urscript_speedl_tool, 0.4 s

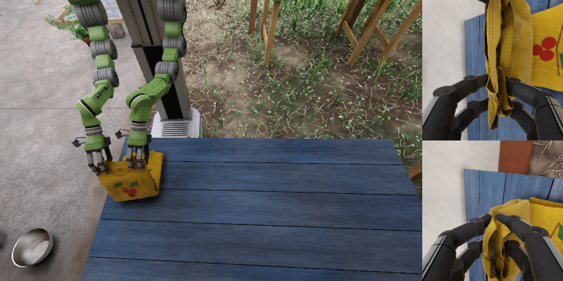R -480 748 364, 8 70 -71, -6 71 70, 1, tips 18 -7 147, 18 10 148, -18 12 149, -18 -8 147. L -335 741 375, -13 70 -71, 2 71 70, 3, tips 19 11 145, 18 -8 144, -18 -6 143, -18 13 144. Base. Camera 1750, -5 83 55, 100 6 0

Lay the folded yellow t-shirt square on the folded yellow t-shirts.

speedl(in_tool([-0.001, 0.054, 0.000, 0.03, -0.01, 0.01]), a=5) # right
rq_move(255) # right
set_thumb([0.000, 0.000, 0.000]) # right
set_index([0.000, 0.000, 0.000]) # right
set_middle([0.000, 0.000, 0.000]) # right
set_ring([0.000, 0.000, 0.000]) # right
speedl(in_tool([0.003, 0.056, 0.002, 0.03, 0.00, -0.01]), a=5) # left
rq_move(255) # left
set_thumb([0.000, 0.000, 0.000]) # left
set_index([0.000, 0.000, 0.000]) # left
set_middle([0.000, 0.000, 0.000]) # left
set_ring([0.000, 0.000, 0.000]) # left
set_base([0.000, 0.000, 0.000])
